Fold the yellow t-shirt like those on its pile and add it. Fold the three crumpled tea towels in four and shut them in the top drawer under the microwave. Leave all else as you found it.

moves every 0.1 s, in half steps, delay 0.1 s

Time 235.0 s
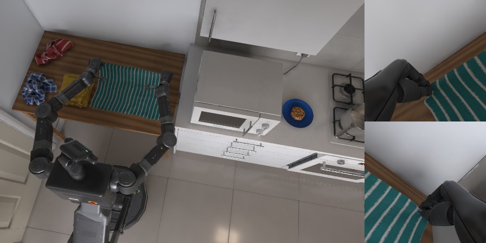C571 R484898466507588547513453587000t513547623i522550626m502551626r487547622l472549610e490873345 L375898483507588547487547413000t515457625i522451625m506446627r488453622l472452609e316864379

R493462462494500501500 L493462462494500501500
R493464455494500501500 L492464457494500501500
R493466452494500501500 L493466452494500501500e468480494
R492466447494500501500 L491466449494500501500e466478492
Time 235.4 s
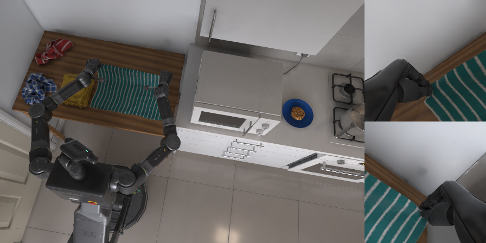C571 R483891459507590543513456589000t513547623i522550626m502551626r487547622l472549610e496871340 L374891475507590544487544411000t515457625i522451625m506446627r488453622l472452609e309860377

R491466444494500501500 L490468446494500501500e467480491
R489468440494500501500 L490468443494500501500
R489472437494500501500 L490472439494500501500
R489480437494500501500 L490480439494500501500
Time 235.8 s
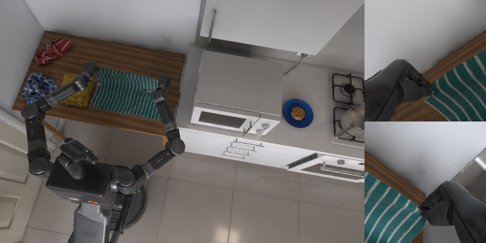C571 R481884448506591540514459590000t513547623i522550626m502551626r487547622l472549610e503870334 L372884464506591540487541410000t515457625i522451625m506446627r488453622l472452609e301856375

R490486439494500501500e528490466 L489488440494500501500
R489496437 L491496441
R490504436 L490504439
R490516436 L490514439
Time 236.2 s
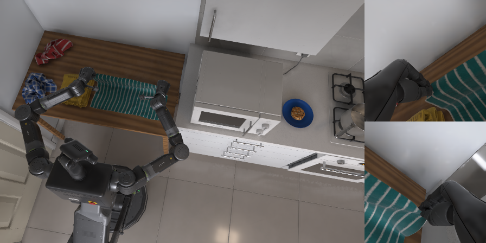C571 R479882435506592538514462591000t513547623i522550626m502551626r487547622l472549610e509868326 L370882452505592538486538409000t515457625i522451625m506446627r488453622l472452609e295855372

R490520436 L489522440e470508483
R490524439 L490528443e475508484
R491528441 L490528446
R492530447 L492530450
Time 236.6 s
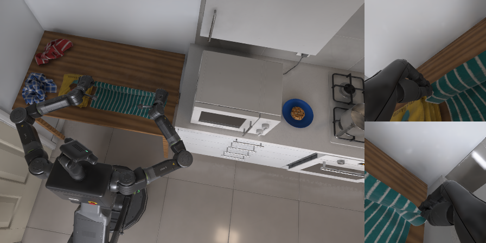C571 R477886422506593537514462591000t513547623i522550626m502551626r487547622l472549610e514870317 L368886440506592538486538409000t515457625i522451625m506446627r488453622l472452609e288857369

R491530451 L493532452
R491530459 L493532458
R493532462501500498500 L493534462501500498500
R495536466503500500500 L494536468503500500500
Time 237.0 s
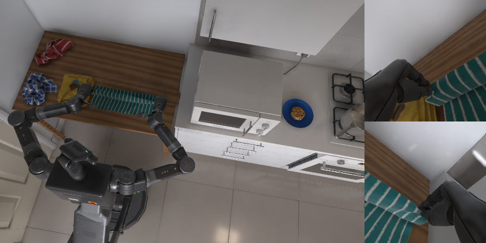C571 R476893412506592538514462591000t513547623i522550626m502551626r487547622l472549610e517871309 L367893430505592538486538409000t515457625i522451625m506446627r488453622l472452609e285861366

R495536469 L495536469
R496536472503500500500 L496536472503500500500e491514491
R495534476 L495536476
R495532479 L497534480
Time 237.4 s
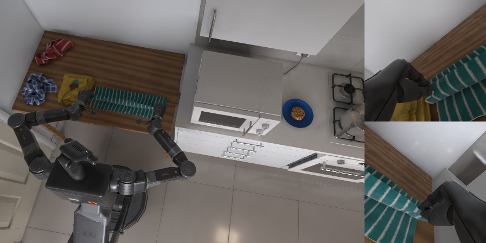C571 R475900406506592539514460591000t513547623i522550626m502551626r487547622l472549610e518872302 L366900424506592539487540409000t515457625i522451625m506446627r488453622l472452609e282865363

R497528483 L497528483
R498518489500500500500 L498516489
Re503492500
hold
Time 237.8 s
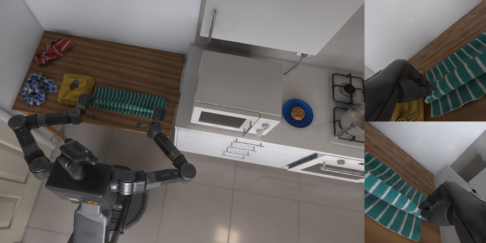C571 R474907403506592540514460591000t513547623i522550626m502551626r487547622l472549610e518874299 L366906421506592540487540409000t515457625i522451625m506446627r488453622l472452609e281868362

hold
L498498499
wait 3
R498498499 L500498500
hold
hold
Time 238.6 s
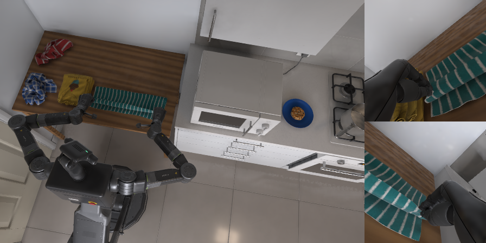C571 R474906403506592540514460591000t513547623i522550626m502551626r487547622l472549610e519873300 L366907421506592540487540409000t515457625i522451625m506446627r488453622l472452609e281868362

L498498499
hold
hold
hold
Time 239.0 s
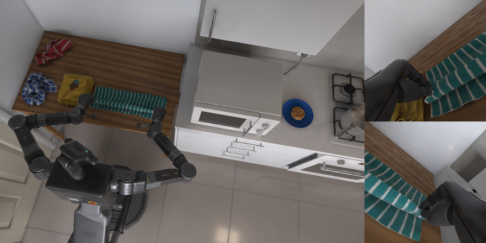C571 R474907403506592540514460591000t513547623i522550626m502551626r487547622l472549610e519873300 L366907421506592540487540409000t515457625i522451625m506446627r488453622l472452609e282868362

L498500499502502501500
R500502497 L500504497500504503500
R500508497497500500500 L502508497500508507500
R500512497 L504510498499510509500
